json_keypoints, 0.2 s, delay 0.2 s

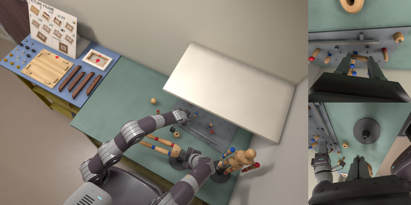R 353 -163 162, 22 47 -85, -95 -11 -31, 7. L 595 -90 58, 49 -19 -85, 36 93 0, 50. Base. Camera 57 -154 1284, 39 21 -90, 49 -87 0
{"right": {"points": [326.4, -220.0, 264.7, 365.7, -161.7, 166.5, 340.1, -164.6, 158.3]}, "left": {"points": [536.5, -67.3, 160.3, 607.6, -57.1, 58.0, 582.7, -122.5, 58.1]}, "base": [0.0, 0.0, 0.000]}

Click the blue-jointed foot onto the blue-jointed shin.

{"right": {"points": [326.4, -220.4, 264.9, 362.5, -161.9, 166.1, 343.3, -164.1, 159.9]}, "left": {"points": [536.7, -67.9, 178.2, 606.0, -62.4, 75.9, 584.6, -118.4, 75.9]}, "base": [0.0, 0.1, 0.000]}
